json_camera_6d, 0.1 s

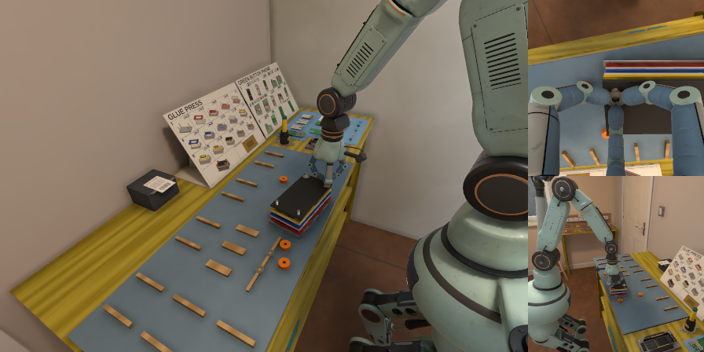R 191 15 785, 4 81 58, -93 24 -28, 15, tips 0 -16 133, 14 8 133, -13 7 133. Base. Camera 575, -5 -82 -58
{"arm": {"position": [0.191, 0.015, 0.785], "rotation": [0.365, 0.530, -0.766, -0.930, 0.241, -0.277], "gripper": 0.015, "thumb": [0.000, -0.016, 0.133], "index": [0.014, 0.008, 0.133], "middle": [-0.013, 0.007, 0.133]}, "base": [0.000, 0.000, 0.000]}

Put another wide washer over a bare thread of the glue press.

{"arm": {"position": [0.191, 0.017, 0.786], "rotation": [0.365, 0.530, -0.766, -0.930, 0.241, -0.277], "gripper": 0.000, "thumb": [0.000, -0.013, 0.131], "index": [0.009, 0.005, 0.130], "middle": [-0.008, 0.005, 0.130]}, "base": [0.000, 0.000, 0.000]}
